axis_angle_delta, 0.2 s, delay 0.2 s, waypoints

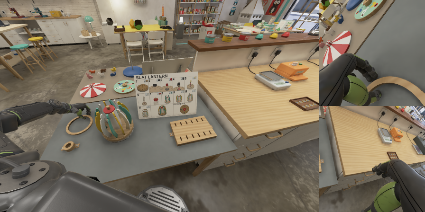R 349 -340 1197, 1 0 -100, 97 -25 1, 96, tips 15 -12 123, 21 106 124, 4 106 125, -13 107 122, -28 104 102. L 405 668 816, 1 2 -100, -99 -11 -1, 25, tips 15 -26 125, 24 -66 126, 6 -66 125, -10 -41 65, -21 -39 59. Base. Head 17 46. Camera 97 24 1409, 67 21 -72, 30 -96 0

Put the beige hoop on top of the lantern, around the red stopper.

right position: 0.0 0.0 0.0; rotation: 0.13 -0.13 0.98 0.4; thumb: 0.0 0.0 0.0
left position: 0.1 -0.1 -0.2; rotation: -0.27 -0.49 -0.83 0.5; gripper: 0.0; thumb: 0.0 -1.1 0.0; index: 0.0 1.3 0.0; middle: 0.0 1.2 0.0; little: 0.0 0.0 0.0
base: 0.0 0.0 0.0
head: -0.1 0.0
